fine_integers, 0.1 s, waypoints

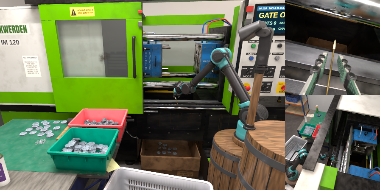R 891 380 156, 78 2 -63, 2 -100 0, 29. Camera -918 583 756, 95 8 -31, 8 -100 -1
89060,38023,15568,-28290,-361,-13467,2932

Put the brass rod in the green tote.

90601,37624,12068,-28213,-289,-13494,2636
